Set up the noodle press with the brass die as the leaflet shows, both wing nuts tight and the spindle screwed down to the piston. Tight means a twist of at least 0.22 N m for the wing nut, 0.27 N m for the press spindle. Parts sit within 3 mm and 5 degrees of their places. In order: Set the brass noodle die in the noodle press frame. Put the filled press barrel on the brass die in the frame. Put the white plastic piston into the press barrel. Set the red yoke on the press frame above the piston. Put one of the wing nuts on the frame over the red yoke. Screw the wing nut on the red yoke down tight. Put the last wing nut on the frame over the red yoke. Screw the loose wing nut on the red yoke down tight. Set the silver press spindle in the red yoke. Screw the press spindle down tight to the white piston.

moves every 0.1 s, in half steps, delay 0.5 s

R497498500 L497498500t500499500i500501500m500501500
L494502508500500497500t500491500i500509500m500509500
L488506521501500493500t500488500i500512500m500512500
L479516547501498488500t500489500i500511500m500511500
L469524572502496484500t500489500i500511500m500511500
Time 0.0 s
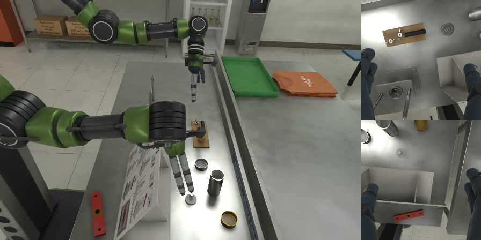C539 R508627359523597501520497402126t500425646i512574647m488574647e414584353 L526627463515599497475501403126t500575645i512426647m488426647e435572475

L458534597502494481500t500489500i500511500m500511500
L452536607502494481500t500489500i500511500m500511500
L448538614501494483500t500489500i500511500m500511500
L449536615498494486500t500489500i500511500m500511500
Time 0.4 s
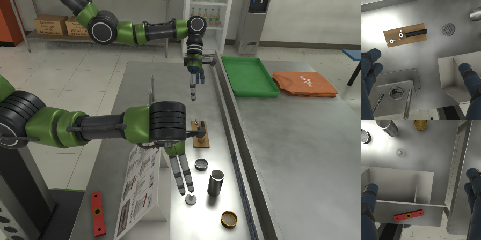C539 R508627359522597501521497402126t500425646i512574647m488574647e414584353 L525628466518598497475502403109t500564646i512438647m488438647e432575476

L450536613496496489500t500500499i500500499m500500499
L454534609493496492500t500493500i500505500m500505500
L459528592491496495500t500496500i500504500m500504500
L468520571492498497500
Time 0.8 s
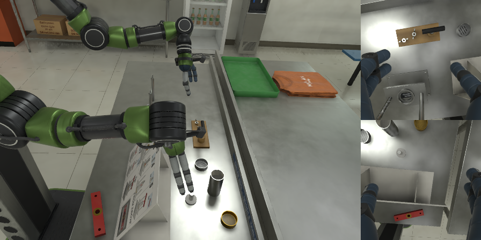C539 R508627359522597501521497402126t500425646i512574647m488574647e414584353 L518634483529596499479505402084t500551646i512450647m488450647e421583482

L480512545494498498500t500495500i500504500m500504500
Lt500485498i500511499m500511499
L495500506t500495500i500504500m500504500
Lt500503500i500499500m500499500
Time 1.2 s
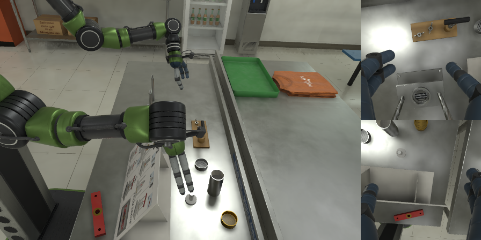C539 R508627359522597501521497402126t500425646i512574647m488574647e414584353 L510640502534594496481502402070t500544646i512456647m488456647e414585489

hold
hold
hold
Lt500501500
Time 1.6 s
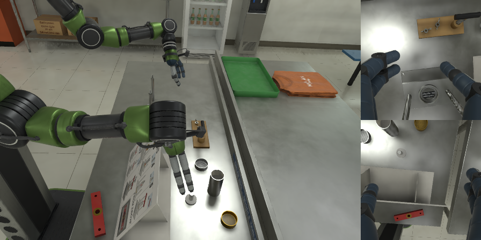C539 R508627359522597501521497402126t500425646i512574647m488574647e414584353 L508642508535593493482500402052t500533645i512465646m488465646e414585491

L497496498
hold
hold
L496498499
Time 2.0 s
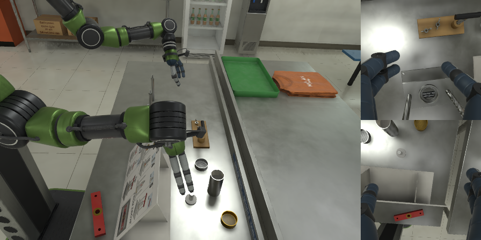C539 R508627359522597501521497402126t500425646i512574647m488574647e414584353 L508642508535594494482500402063t500540645i512461647m488461647e414585491

L496498499
hold
hold
B501500501
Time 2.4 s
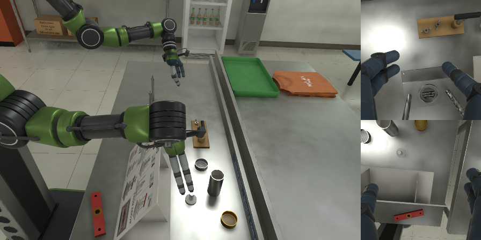C539 R508627359522597501521497402126t500425646i512574647m488574647e414584353 L508642508535594494482500402063t500541645i512461647m488461647e413585491

B505499506
B514497515
B524496526
B532495536
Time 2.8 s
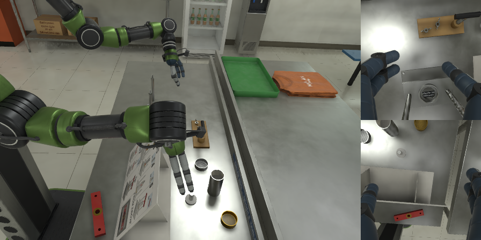C539 R508627359522597501521497402126t500425646i512574647m488574647e414584353 L508642508535594494482500402063t500541645i512461647m488461647e413586491

B539494543
B544493549
B548493553
B549493555
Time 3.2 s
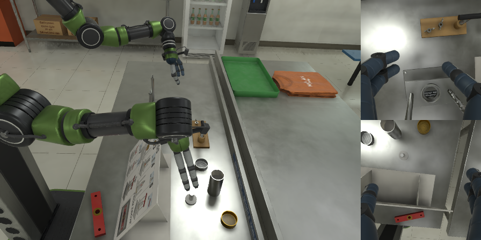C539 R515626365523597502525497403126t500425646i512574647m488574647e423584354 L508641513536593495487500401063t500541645i512461647m488461647e416585493

B549493555
B546494552
B542494547
B536495541
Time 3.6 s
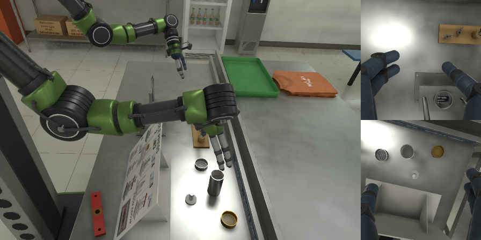C539 R541627386522597506538497408126t500425646i512574647m488574647e449584363 L513642532535594500501500400063t500541645i512461647m488461647e423585498

B529495533
B520496523
B511498512
hold
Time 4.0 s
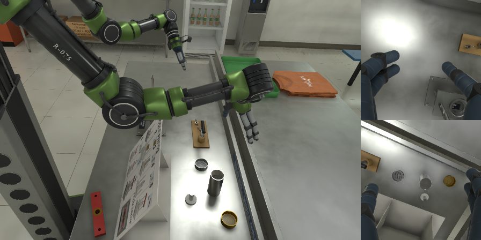C539 R563627413520597509552497415126t500425646i512574647m488574647e476584376 L512642553535594506516500401063t500541645i512461647m488461647e428586505

hold
hold
hold
hold
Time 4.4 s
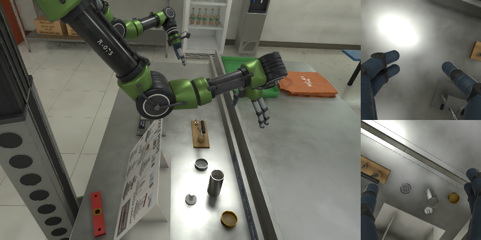C539 R572627427520598510558497419126t500425646i512574647m488574647e487584383 L511642563534594508524500403063t500541645i512461647m488461647e431586509

R503502500 L503502500
R498510499e502508501 L498508499e502508501
R495524496e502524501 L495522496e502524501
R495538496e502540501 L495536496e502540501
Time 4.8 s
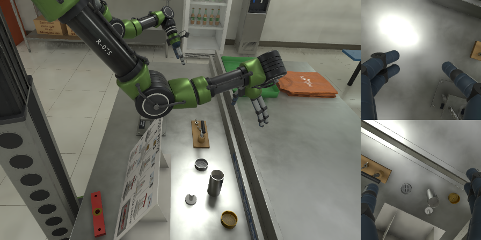C539 R571627426520597510558497419126t500425646i512574647m488574647e488584383 L510641562535593508524500403063t500541645i512461647m488461647e431586509

R497542498e504544501 L497542498e503544502
R498534499e506536502 L498534499e505536504
L500520500
hold
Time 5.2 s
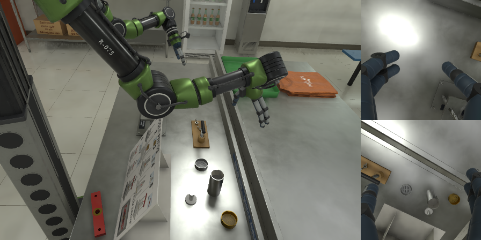C539 R572629427520597510558497419126t500425646i512574647m488574647e488585383 L511643563534594508524500403063t500541645i512461647m488461647e431587509

hold
hold
R494510485501504498500t500506500i500494500m500494500
R492522471502510497500t500512500i500488500m500488500
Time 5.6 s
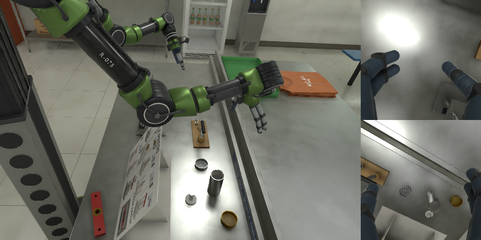C539 R571635427520597510558497419126t500425646i512574647m488574647e488592383 L511650563534594508523500403063t500541645i512461647m488461647e431594509

R486544449505520494500t500511500i500489500m500489500 L500498497
R481560430506528492500t500511499i500490499m500490499
R476576413506534492500t500511500i500489500m500489500
R475582405505538494500t500511500i500489500m500489500
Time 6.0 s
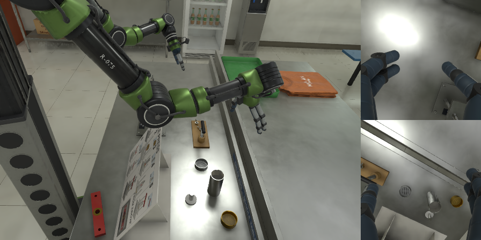C539 R571635426520597510558497419126t500426646i512572647m488572647e487592383 L511650563534593508524500403063t500541645i512461647m488461647e431594509

R475586402505538496500t500512500i500488500m500488500
R475586402506538499500t500511500i500489500m500489500
R476588403506538502500t500506500i500496500m500496500
R476588403505540504500t500502500i500498500m500498500
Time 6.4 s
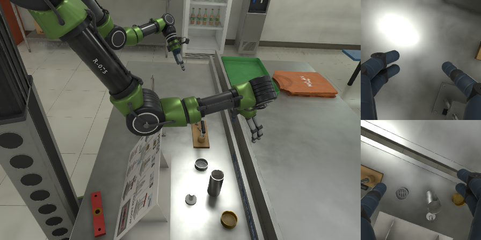C539 R569645416525596510546497411099t500442646i512557647m488557647e478598377 L511650563534594508523500403063t500541645i512461647m488461647e431594509

R476588403502540507500t500505500i500496500m500496500
R479588403503538510500t500515498i500488499m500488499
R479586403502538514500t500503500i500497500m500497500
R479584403501536518500t500497500i500501500m500501500
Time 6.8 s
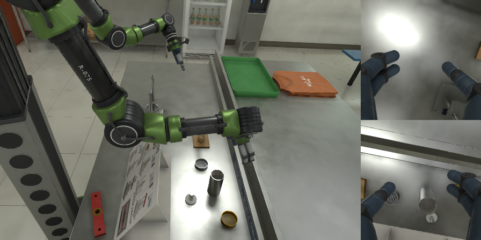C539 R565660399528596507524501403074t500454646i512545647m488545647e467602372 L511650562534593508524500403063t500541645i512461647m488461647e431594509

R481580404498536522500
R481574410498532522500i500503500m500503500
R485558428497526520500
R488540447498518516500
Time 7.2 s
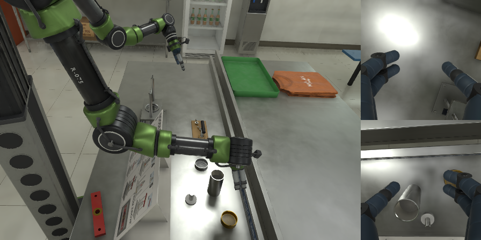C539 R561675383523597504501503400057t500464645i512538646m488538646e464603368 L511650562534593508523500403063t500541645i512461647m488461647e431594509

R492520471
hold
hold
hold
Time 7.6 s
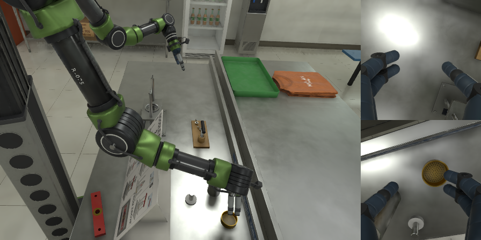C539 R558688367511599500481502402068t500457645i512542647m488542647e469601364 L511650562534594508524500403063t500541645i512461647m488461647e431594509

hold
hold
hold
R497498500
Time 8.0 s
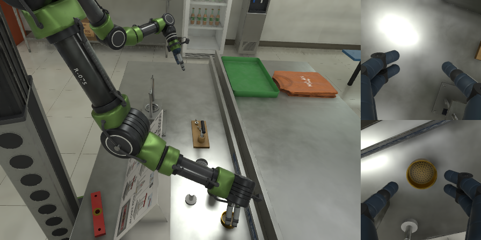C539 R557691364507600499477501403068t500457645i512542647m488542647e472600363 L511650562534594508524500403063t500541645i512461647m488461647e431594509

hold
hold
hold
R497512498500506500500
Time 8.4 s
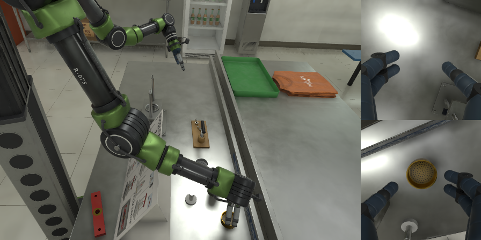C539 R557691364507600499477500403068t500457645i512542647m488542647e472600363 L511650562534594508524500403063t500541645i512461647m488461647e431594509

R498526496500512500500
R498538496500514500500
R500540497500512500500
R498542499500508500500
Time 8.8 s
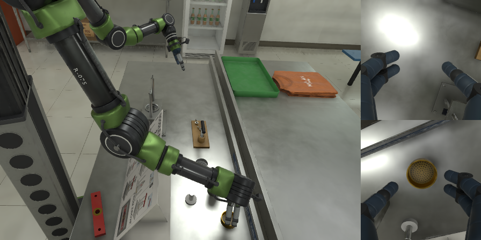C539 R557691364507600499477500403068t500457645i512542647m488542647e472601363 L511650562534594508524500403063t500541645i512461647m488461647e431594509

R498540499
R498528499
hold
hold
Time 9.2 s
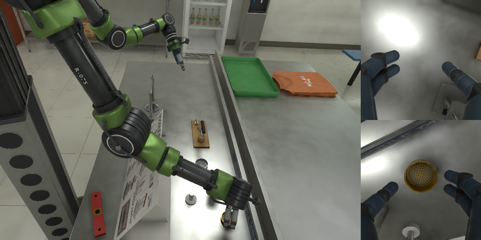C539 R557696363506600498471500404068t500457645i512542647m488542647e474600363 L511650562534594508524500403063t500541645i512461647m488461647e431594509

hold
hold
R497498500t500505500i500495500m500495500
hold
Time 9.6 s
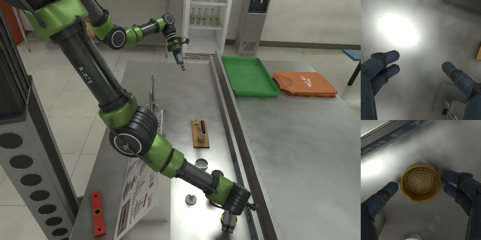C539 R557702363506600498469500405068t500457645i512542647m488542647e478598362 L511650562534594508524500403063t500541645i512461647m488461647e431594509

Rt500505500i500495500m500495500
Rt500505500i500495500m500495500
Rt500505500i500495500m500495500
Rt500499500i500495500m500495500
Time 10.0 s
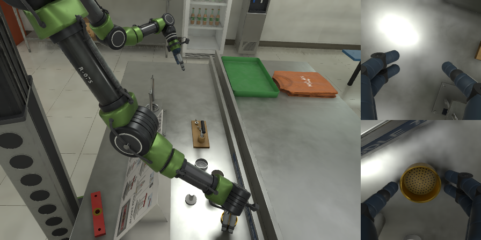C539 R557702363506600498469500405067t500458645i512542647m488542647e478598362 L511650562534594508524500403063t500541645i512461647m488461647e431594509

Rt500499500i500500499m500499500
Rt500505499i500497499m500497499
Rt500511498i500495499m500495499
Rt500514498i500492500m500493499
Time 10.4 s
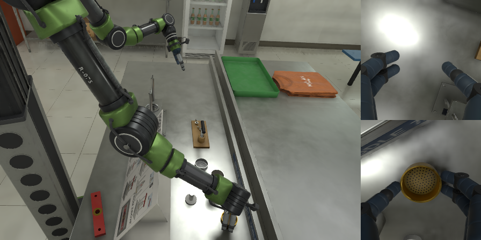C539 R557702363506600498469500405055t500463646i512536647m488536647e478598362 L511650562534594508524500403063t500541645i512461647m488461647e431594509

R500490500t500512498i500492499m500492499
R498474499500498497500i500491499m500491499
R496446505502494491500i500490498
R490416513502488484500
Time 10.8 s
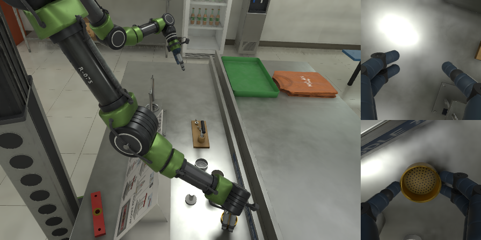C539 R557702363506600498469500405054t500464645i512535646m488534646e478598362 L511650562534594508524500403063t500541645i512461647m488461647e431594509

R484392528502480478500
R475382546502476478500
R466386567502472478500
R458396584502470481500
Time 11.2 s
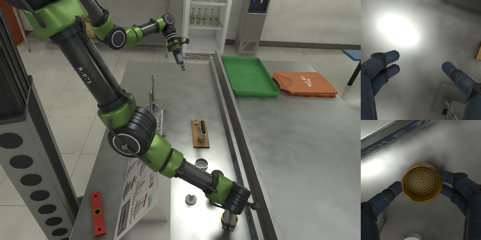C539 R557699364508600498470501404053t500465645i512535647m488535647e474600363 L511650562534594508524500403063t500541645i512461647m488461647e431594509

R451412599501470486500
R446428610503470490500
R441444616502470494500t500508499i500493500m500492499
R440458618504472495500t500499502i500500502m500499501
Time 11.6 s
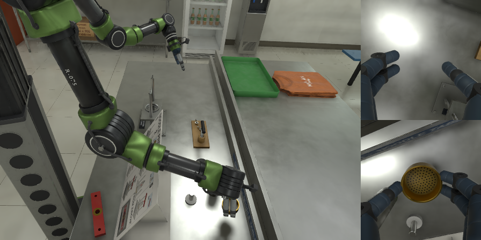C539 R554680370521598501483504402053t500465645i512535646m488535647e457605367 L511650562534594508524500403063t500541645i512461647m488461647e431594509

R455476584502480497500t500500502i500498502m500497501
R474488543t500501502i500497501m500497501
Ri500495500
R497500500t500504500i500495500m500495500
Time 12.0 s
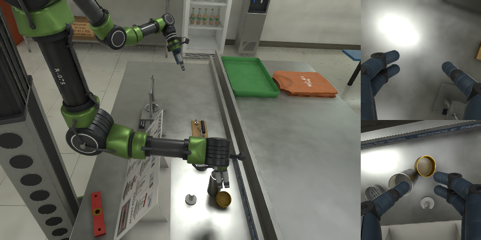C539 R546666389527596506501506400032t500476643i512525645m488525645e445606370 L511650563534594508524500403063t500541645i512461647m488461647e431594509

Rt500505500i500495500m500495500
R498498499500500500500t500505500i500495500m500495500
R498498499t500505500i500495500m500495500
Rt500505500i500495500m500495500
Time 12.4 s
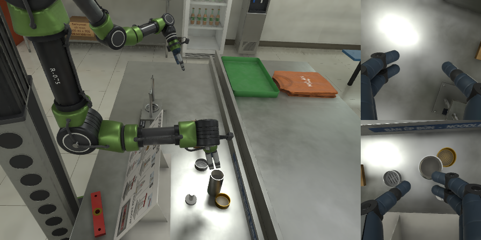C539 R540663399528596508510506401028t500477645i512522647m488522646e440607370 L511650563534594508524500403063t500541645i512461647m488461647e431594509

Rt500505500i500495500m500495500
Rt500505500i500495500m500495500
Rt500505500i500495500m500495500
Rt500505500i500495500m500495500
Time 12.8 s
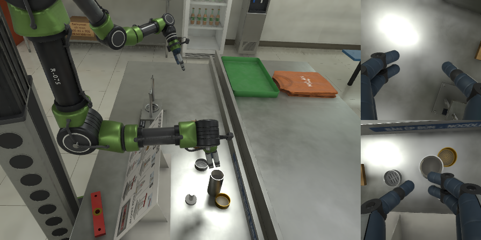C539 R540663399528596509510506401016t500483645i512517647m488516647e440607370 L511650563534594508524500403063t500541645i512461647m488461647e431594509

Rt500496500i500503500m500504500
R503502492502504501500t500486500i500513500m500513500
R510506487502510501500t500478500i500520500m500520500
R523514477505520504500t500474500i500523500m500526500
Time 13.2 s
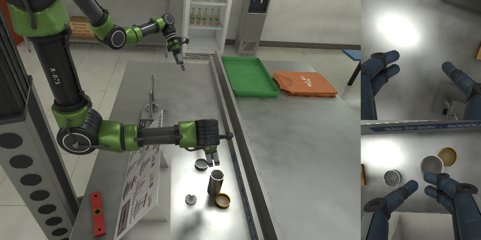C539 R540663399528596509510506401005t500489645i512511647m488511647e440607370 L511650563534594508524500403063t500541645i512461647m488461647e431594509

R533520467506528505500t500478500i500523500m500523500
R545524459508536506500
R548528454507540508500
R549530452507542510500
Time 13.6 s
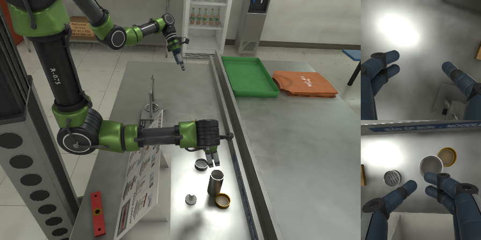C539 R541664399528596509508507401024t500478646i512520647m488520647e441607370 L511650563534594508524500403063t500541645i512461647m488461647e431594509

R547532453506542512500
R541538456505540514500
R532546462505540516500
R520556470503538520500
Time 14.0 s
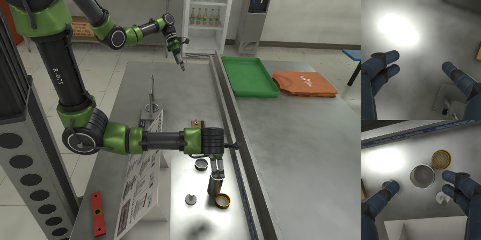C539 R548668393525596507488511401067t500457646i512541647m488541647e445606370 L511650563534594508524500403063t500541645i512461647m488461647e431594509

R510562477500538523500
R499566489499534524500
R491564495499530524500
R488552499498522522500
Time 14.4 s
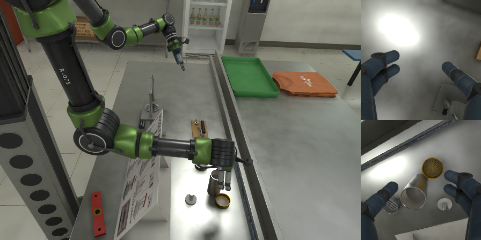C539 R555675385518598505464512407068t500457646i512542647m488542647e454605369 L511650563534594508524500403063t500541645i512461647m488461647e431594509

R487538500498516516500
R492520501498508509500
R494508501
hold
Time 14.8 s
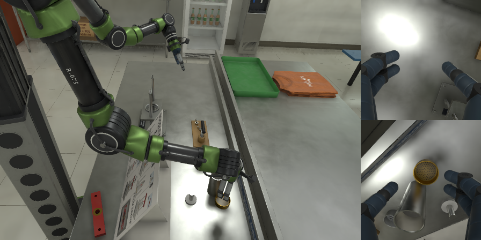C539 R556686382505600503444505417068t500457646i512542647m488542647e461604369 L511650562534594508524500403063t500541645i512461647m488461647e431594509

hold
R498510499
R500524497
R500540497
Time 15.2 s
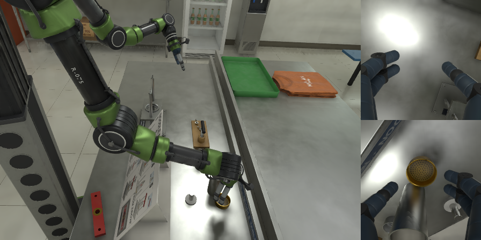C539 R554691383497600502439500421068t500457646i512542647m488542647e464603369 L511650562534594508524500403063t500541645i512461647m488461647e431594509

R498548499
R498546499
R498538499
R498524499
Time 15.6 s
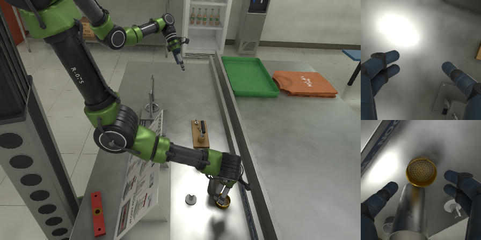C539 R554693383498600502439500421069t500457646i512542647m488542647e465603369 L511650562534594508524500403063t500541645i512461647m488461647e431594509

hold
hold
hold
hold
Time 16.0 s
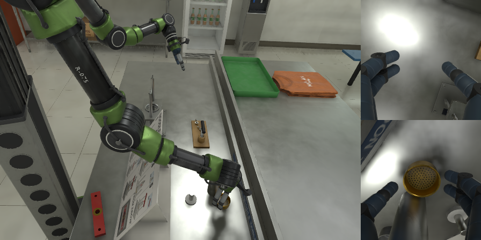C539 R555701383497600502439500421069t500457646i512542647m488542647e470601369 L511650562534594508524500403063t500541645i512461647m488461647e431594509

Rt500505500i500495500m500495500
hold
Rt500505500i500495500m500495500
Rt500505500i500495500m500495500
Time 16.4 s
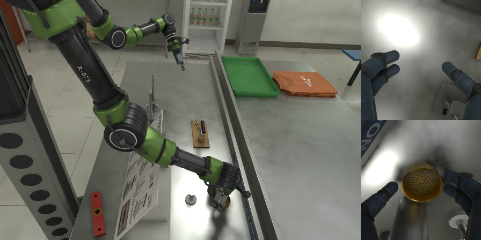C539 R555702382498600502439500421069t500457646i512542647m488542647e471601369 L511650562534594508524500403063t500541645i512461647m488461647e431594509

Rt500505500i500495500m500495500
Rt500505500i500495500m500495500
Rt500501500i500499500m500499500
Rt500505499i500497499m500497499
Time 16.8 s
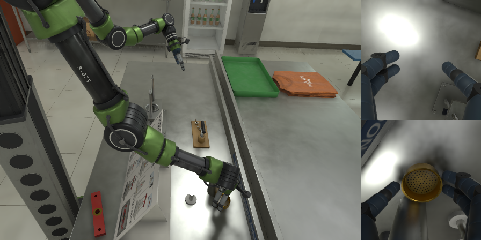C539 R555702382498600502439500421060t500461646i512538647m488538647e471601369 L511650562534594508524500403063t500541645i512461647m488461647e431594509

Rt500509498i500493499m500493499
Rt500512497i500491498m500491498
R498492499
R498480499501500498500t500511498i500490499m500490499
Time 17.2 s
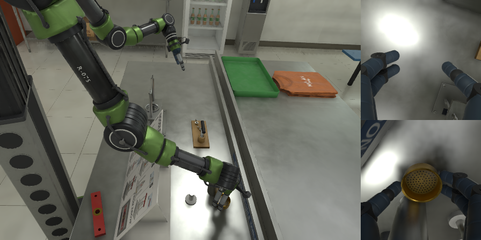C539 R554702382498600502439500421055t500464646i512535647m488536647e471601369 L511650562534594508524500403063t500541645i512461647m488461647e431594509

R500460497502496491500
R503436492502492484500
R513412487502486474500
R522390484500482470500
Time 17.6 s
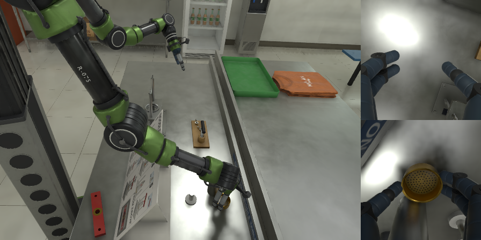C539 R555702383498600502439500421053t500465645i512535646m488536646e471601369 L511650563534594508524500403063t500541645i512461647m488461647e431594509

R525386491500478470500
R519392507498476473500
R505406529499474479500
R487420553498472483500
